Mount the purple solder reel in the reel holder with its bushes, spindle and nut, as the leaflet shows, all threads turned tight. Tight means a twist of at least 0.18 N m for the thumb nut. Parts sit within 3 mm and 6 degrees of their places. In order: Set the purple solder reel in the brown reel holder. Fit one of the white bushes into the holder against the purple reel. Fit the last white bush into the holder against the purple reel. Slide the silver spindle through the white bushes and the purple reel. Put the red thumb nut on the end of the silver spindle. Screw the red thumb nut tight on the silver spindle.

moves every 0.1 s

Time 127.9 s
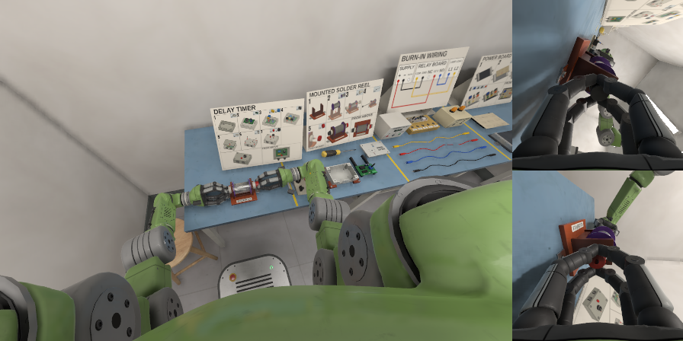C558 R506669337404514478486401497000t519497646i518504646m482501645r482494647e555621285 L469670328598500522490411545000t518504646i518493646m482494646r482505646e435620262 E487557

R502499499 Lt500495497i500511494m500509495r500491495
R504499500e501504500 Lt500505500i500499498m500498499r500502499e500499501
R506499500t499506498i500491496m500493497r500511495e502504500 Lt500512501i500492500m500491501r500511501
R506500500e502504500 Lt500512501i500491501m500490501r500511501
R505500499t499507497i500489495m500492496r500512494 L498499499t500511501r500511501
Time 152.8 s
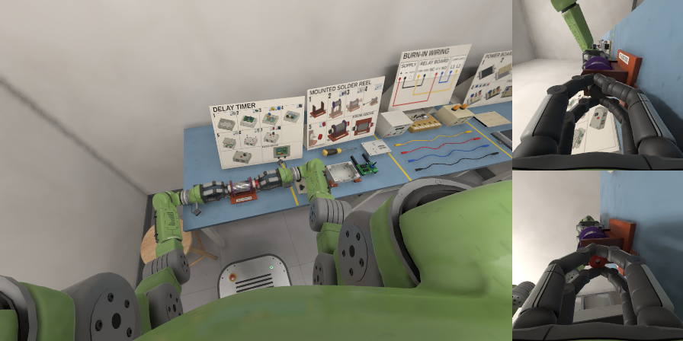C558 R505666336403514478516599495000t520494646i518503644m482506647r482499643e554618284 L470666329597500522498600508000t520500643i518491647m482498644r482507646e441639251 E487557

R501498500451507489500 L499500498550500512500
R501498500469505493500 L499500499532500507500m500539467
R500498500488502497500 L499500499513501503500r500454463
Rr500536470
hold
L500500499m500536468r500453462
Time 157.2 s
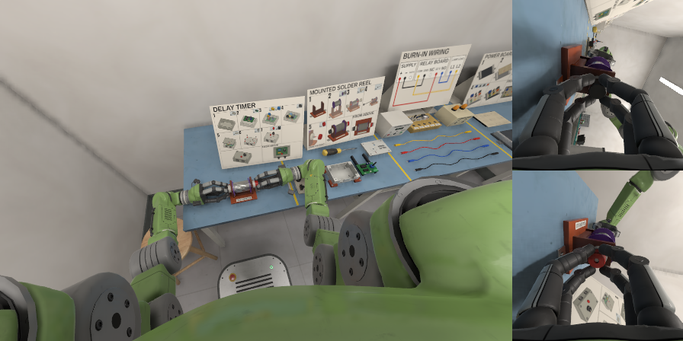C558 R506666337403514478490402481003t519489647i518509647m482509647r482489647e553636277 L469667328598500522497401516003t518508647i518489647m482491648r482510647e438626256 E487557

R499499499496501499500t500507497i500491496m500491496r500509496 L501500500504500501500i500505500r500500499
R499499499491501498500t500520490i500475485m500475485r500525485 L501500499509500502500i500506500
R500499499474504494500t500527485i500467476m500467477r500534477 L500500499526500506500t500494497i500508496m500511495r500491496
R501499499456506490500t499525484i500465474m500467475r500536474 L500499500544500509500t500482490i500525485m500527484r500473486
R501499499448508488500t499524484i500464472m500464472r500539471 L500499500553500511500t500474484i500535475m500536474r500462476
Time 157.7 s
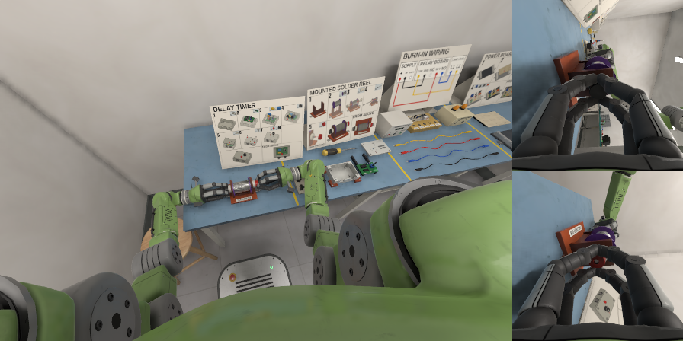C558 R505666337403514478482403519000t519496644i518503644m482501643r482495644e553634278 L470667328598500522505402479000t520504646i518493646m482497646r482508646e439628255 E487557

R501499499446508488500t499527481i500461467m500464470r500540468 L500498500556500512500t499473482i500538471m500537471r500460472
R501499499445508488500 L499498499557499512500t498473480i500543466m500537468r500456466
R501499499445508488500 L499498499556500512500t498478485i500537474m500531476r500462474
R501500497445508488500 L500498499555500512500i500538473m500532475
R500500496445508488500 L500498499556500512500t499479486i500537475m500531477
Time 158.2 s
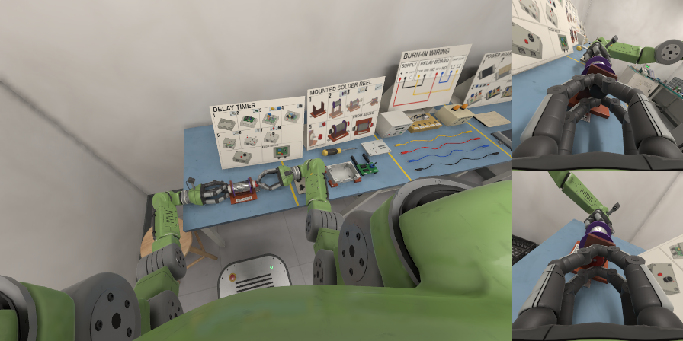C558 R506666337403514478475469592000t520497644i518502644m482503644r482496644e553629279 L469667328598500522521468407000t520500644i518491646m482500644r482509646e440633252 E487557

R498499495445508488500m500462469 L500499499556500512500t499479485i500538473m500532476r500461473
R497498495445508488500 L500499498556500512500t499476483i500542469m500535472r500458469
R498498497445508488500 L500499497556500512500t498473480i500545464m500538467r500455464
R497498498445508488500 L500499498556500512500
R496498498445508488500t499528481m500460468 L500500498555500512500t498476483i500542469m500535472r500458469
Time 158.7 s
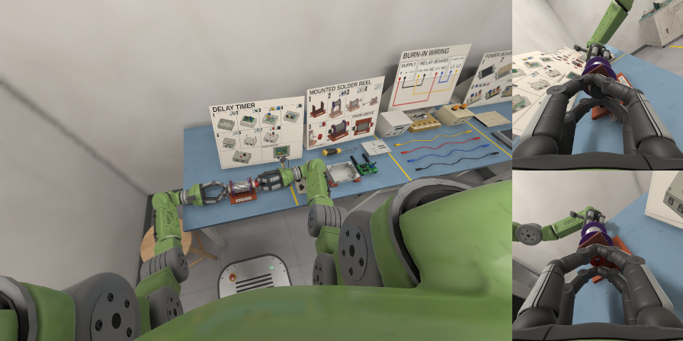C558 R506666337403514479493564576000t520496644i518503645m482505644r482496644e554623282 L469667328598500522516566427000t520499644i518491646m482500644r482509646e440637251 E487557

R496498498445508488500 L499500499555500512500t498474480i500545464m500538467r500455464
R496498498444508488500 L500500498555500512500
R496498498444508488500 L499501498556500512500
R497499499444508488500t498530479i500462468m500455464r500534471 L499501499556500512500
R497499498448507489500m500457465 L499500499552500512500t499477483i500543467m500535471r500457467
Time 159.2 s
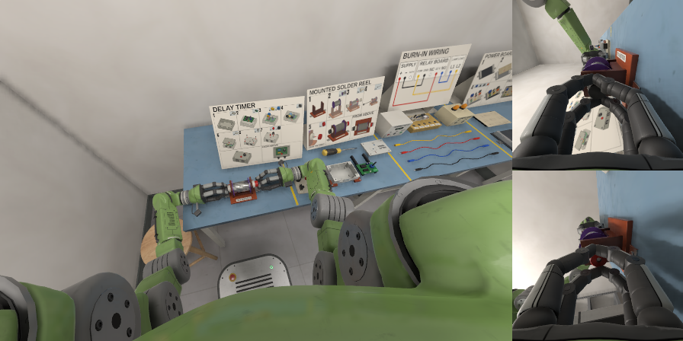C558 R506666337403514479515599496000t520494645i518502644m482507645r482501642e554615286 L469667329598500522499600507000t520499643i518491647m482501644r482509646e441639251 E487557

R496499498467504492500t499525484i500467475m500463473r500527479 L499499499533500508500t498480486i500540471m500532475r500460472
R496500498487501497500t499519489i500475483m500470481r500519486 L499499499513500503500t498483489i500536476m500528480r500464477
Rt499513493i500485491m500479489r500510493e496521487 Lt498481487i500539473m500531476r500461473
R497500497t499506496i500495496m500488494r500500498 Lt498478484i500543468m500534472r500457468
Rt500503498i500501499m500493496r500494501 Lt498477483i500544466m500535470r500456466
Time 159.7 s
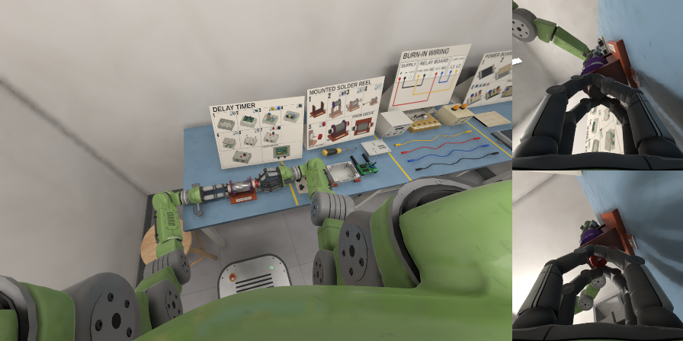C558 R506666337403514478522588458000t519491645i518501643m482510647r482502641e554615287 L469667329598500522490589545000t520498643i518490647m482501644r482509646e441640251 E487557

Rt500497499i500508502m500499498r500488503 Lt499488490i500533478m500524482r500468478
R499499498501500500500t500487501i500521504m500511500r500477505 L498500499499500500500t499510500i500506494m500497497r500494494
R500499498503499500500t500481501i500529505m500518501r500469506 L497499499497500499500t499525504i500486500m500476503r500515500
R501497499509498502500i500532506m500517501r500467507 L497498499492500498500t499527504i500483500m500474503r500517501
R502496499526496506500t500493500i500535506r500463508 L498496498474500494500t499524503i500482502m500473504
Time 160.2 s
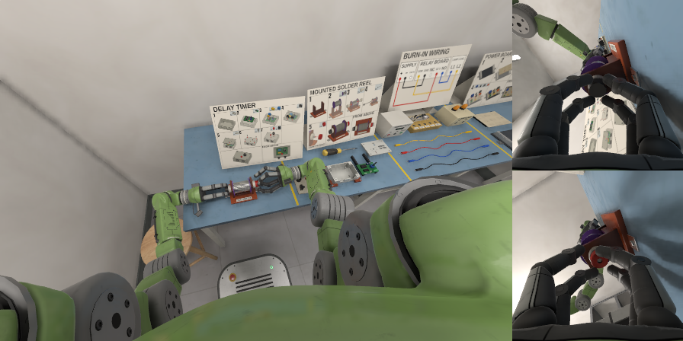C558 R506665337403514478522591464027t519472646i518515645m482526647r482483644e555615286 L469666329598500522491591540021t519518646i518481646m482484645r482518646e441640251 E487557

R501495498544494510500i500519502m500504499r500484502 L500496497455500490500t499514501i500491501m500488501
R500495498553492512500t500501500i500503500m500500499r500499500 L500498497445500488500t499509500i500497500m500497500
R499496499556492512500i500496500m500499500r500505500 L500497499443500487500t499504500
R499498499555492512500t500501500i500494500m500499500r500505500 L500497500444500487500t500497500i500501500
R500498499555492513500t500501500m500499500 L500498499444500487500t500494500
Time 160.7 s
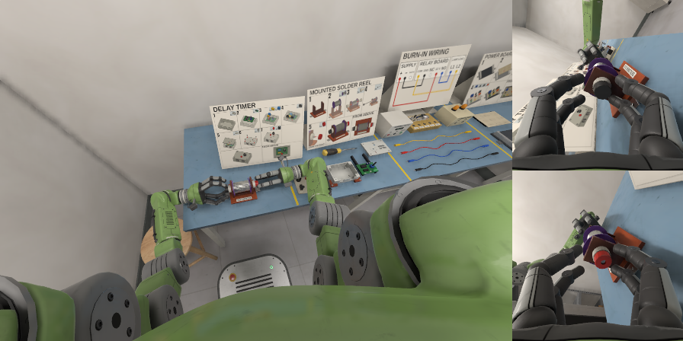C558 R506664337403515478501585553042t519471646i518530647m482529647r482471646e554621282 L469664329598500522511586450043t518532646i518473646m482473646r482526647e441638251 E487557

R500497500555493513500m500499500r500502500 L501497498444500488500
R498496500553494512500t500501500m500499500 L502496498447500488500
R497495499542497509500i500499500m500499500 L503495498458500491500
R496494499528500506500t500501500i500499500m500498500r500501500 L502494498473500494500
R498496499513501503500 L501496498487500497500
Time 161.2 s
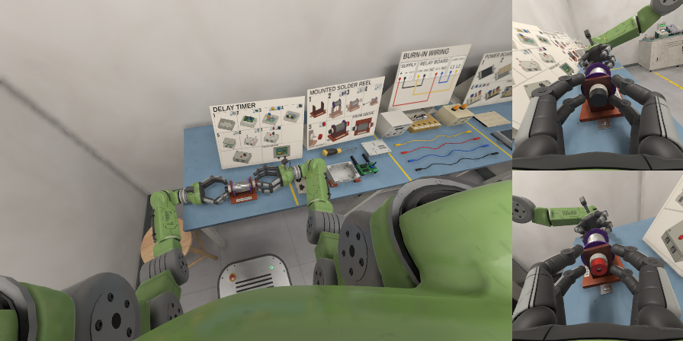C558 R505662337403514482485518597038t519473646i518527647m482527647r482473646e553627277 L470663328598501522521519404037t518527646i518474647m482473646r482526647e442635250 E487557

Rm500499500 L501498499
hold
R500500500500500500500
L500500499500500500500
hold
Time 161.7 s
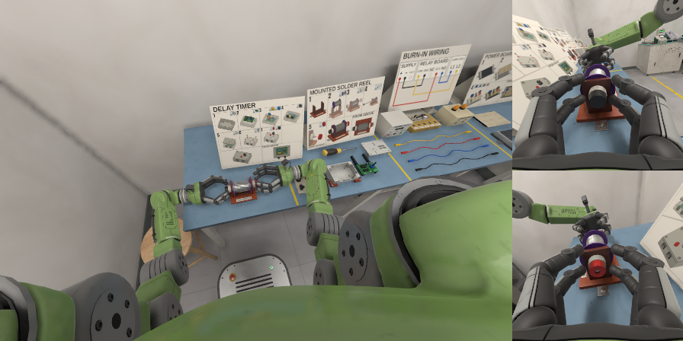C558 R505662337402513483485514598038t519473646i518527647m482526647r482473646e553627276 L470662328598500522522515404037t518527646i518474647m482473646r482526647e442635250 E487557

Rt500502500i500497500m500497500r500502500 Lt500498500i500503500m500502500r500497500
Rt500504500i500495500m500495500r500504500 L500499499t500495500i500505500m500504500r500495500
Ri500495500m500495500r500504500 Li500505500m500504500r500495500
Rt500504500i500495500m500495500r500504500 Lt500495500i500505500m500504500r500495500
Rt500504500i500495500m500495500r500504500 Lt500495500i500505500m500504500r500495500
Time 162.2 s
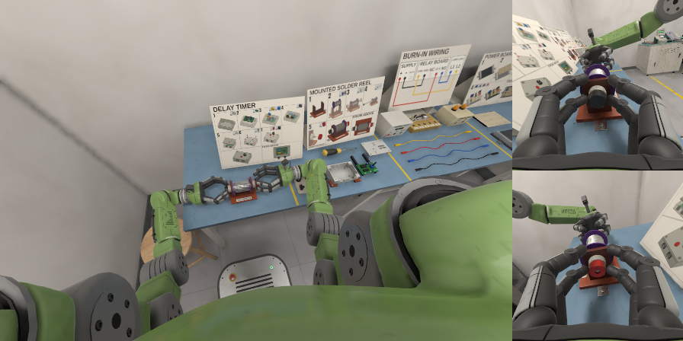C558 R505662337402513483485514598027t519478646i518521647m482521647r482478646e553627276 L470662328598500522522515404025t518521646i518480647m482478646r482521647e442635250 E487557

Rt499504500i500495500m500495500r500504500 Lt500495500i500505500m500504500r500499500
Rt499504500i500495500m500495500r500504500 Lt500495500i500505500m500504500
Rt500504501i500495500m500500499r500501501 Lt500496500i500505500m500504500r500500499
Rt500504501i500495500m500501500r500499500 Lt500496500i500505500m500499500
R500499498499500500500t500504501i500495500 L500499499501500500500t500496500i500505500
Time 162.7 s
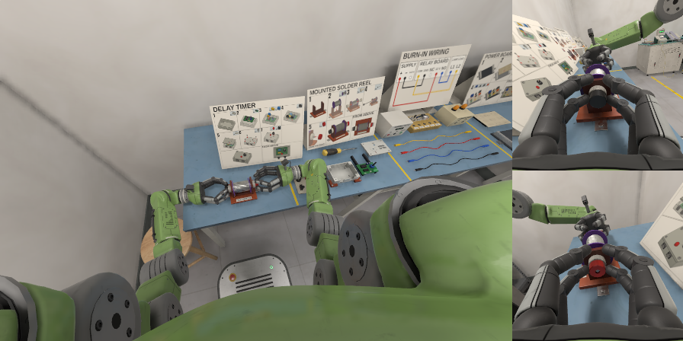C558 R505662337402513483485515598013t518485647i518514647m482520647r482479647e553627276 L470662328598500522522515404011t518514646i518487647m482480647r482522647e442635250 E487557

R500499499498500500500t500506500i500495500 L500499498502500500500t500496500i500505500
R500500500495500499500t500506500i500494500 L500500498506500501500t500496500i500505500r500499500
R499500501490500498500t500507500i500494500 L500500498510500502500t500496500i500505500r500500501
R499500501486500497500t500506500i500494500 L501500497514500503500t500496500i500506500r500501500
R499500502483500496500t500504498i500495498m500493498r500506499 L501500496517500504500t500496500i500504500r500500499
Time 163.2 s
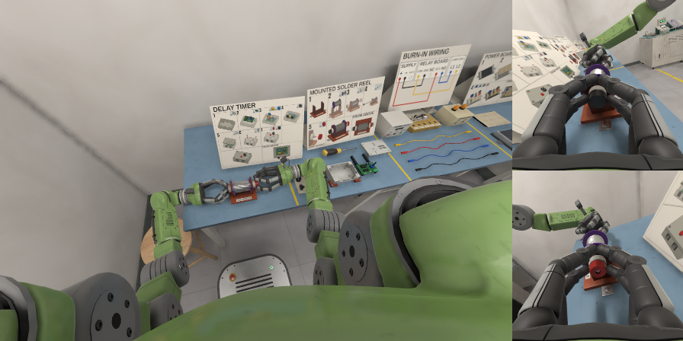C558 R504662338403514481486531594000t518493647i518507647m482521647r482479647e553626278 L470663327598500522521532408000t518508647i518494647m482479647r482522647e442636249 E487557

R500500502482500496500t500513492i500481489m500477491r500522492 L501501496518500504500t500499500i500502499m500502500r500497499
R500500502482500496500t500517489i500475484m500471487r500527488 L500501497519500504500t500491495i500514492m500515495r500484495
R500501502482500496500t500509495i500486492m500482493r500516494 L501501497519500504500t500496498i500507497m500507498r500492499
R500502501482500495500t500501499i500497498m500493497r500505498 L501500497518500504500t500497499i500505498m500505499r500494499
R500502500483500495500t500499499i500500499m500495498r500503499 L501500497517500504500
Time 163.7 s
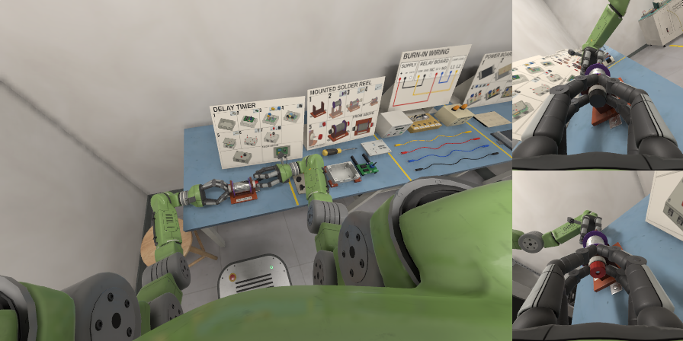C558 R504662339404514476489561578000t518493646i518506646m482519647r482481646e554622284 L470663326598500522517562424000t518507646i518495647m482481646r482520647e443637248 E487557

R500502500484500496500t500500499r500503499 L501500497515500503500t500498499
R500502499487500497500 L501501497513500503500
R500501500490500498500t500501500 L500500498510500502500
L500500498506500501500
R500499499498500499500t500513493i500481490m500476490r500521491
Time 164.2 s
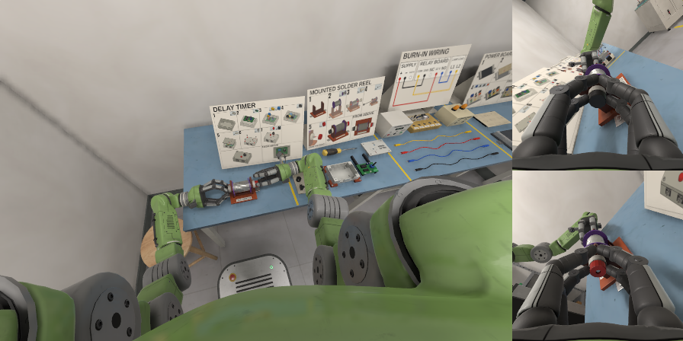C558 R504663340404513474492574566000t518492645i518506645m482520647r482481646e554621288 L470664325597500522515575436000t518508646i518495647m482481647r482520647e443638247 E487557

Rt500525484i500466476m500460477r500537479 Li500504498
Rt500527482i500463471m500456472r500541474
R501499499t500520487i500471480m500463480r500533482
Rt500513492i500480487m500472487r500524489
Rt500506496i500489494m500481493r500515494
Rt500499500i500499500m500491498r500505499
Rt500497501i500503501m500495499r500501500
Ri500503501
Rt500499500m500494498r500503499
Rt500506497i500492496m500486495r500511496
Rt500519490i500474484m500468484r500529486
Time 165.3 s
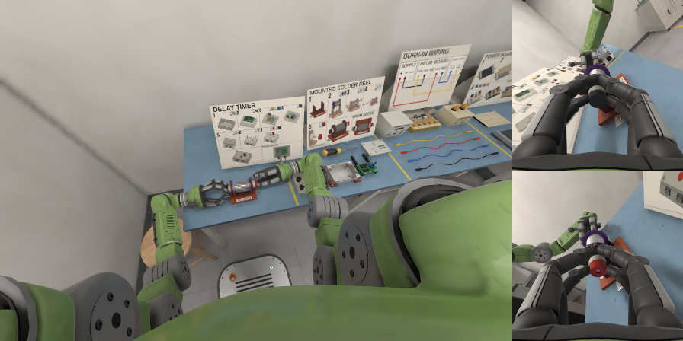C558 R504663340404513474492575566000t518492644i518506645m482520647r482482646e554620288 L470664325597500522515575436000t518508646i518495646m482480647r482520647e443638247 E487557

Rt500528481i500462469m500454469r500543472
Rt500522486i500469477m500459476r500537478
Rt500515491i500478486m500468484r500529486
Rt500508495i500486492m500477490r500520492
Rt500501499i500496498m500486495r500510497
Rt500495501i500505502m500495499r500501500
Lt500498498
Rm500494498
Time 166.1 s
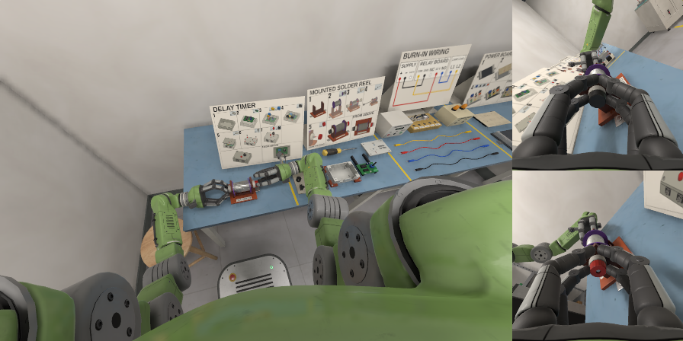C558 R504663340404513474492575566001t518490644i518507645m482520647r482481646e554620288 L470664325597500522515575436000t518508646i518495646m482480647r482520647e443638247 E487557

Rt500513494i500483490m500474489r500522491 Lt500498499
Rt500526485i500466475m500459475r500538478 Li500503498
Rm500459475r500538477 Lt500499500i500502499m500504499r500495499
Rt500507494i500487490m500473486r500524488 Lt500506500i500493500m500501499r500499499
Rt500485502i500513503m500496498r500502499 Lt500515501i500483501m500496500r500504500
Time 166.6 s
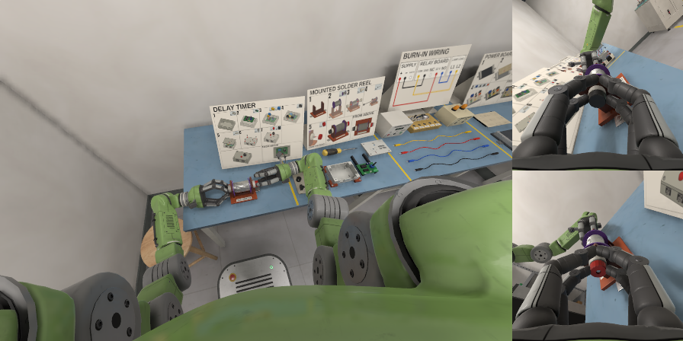C558 R504663340404513474492575566000t518493642i518504642m482519646r482483645e554620288 L471664325597500522515575436003t518511646i518492646m482480647r482520647e443638247 E487557

Rt500474503i500528505m500507500r500491501 Lt500518501i500478501m500494500r500506500
Rt500477504m500508500r500490501 Lt500513500m500494500r500506500
Rt500488502i500517503m500508500r500490501 Li500491500
Rt500498501m500504501r500496501
Rt500501500i500501500m500501500
Rt500502500i500499500m500499500r500501500 Lt500499500i500501500
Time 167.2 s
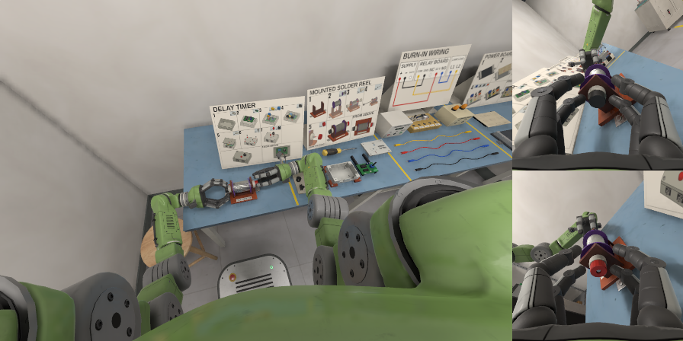C558 R504663340404513474492575566044t518470646i518530647m482528647r482473647e554620288 L470664325597500522515575436039t518527646i518473647m482473647r482527647e443638247 E487557

Ri500498500
Rt500502501
hold
Ri500499499
Rt500501500
Ri500499500
R501499499t500501500i500499500
R504498500 L496498499
R511495502 L489496497
R517489504 L483491495
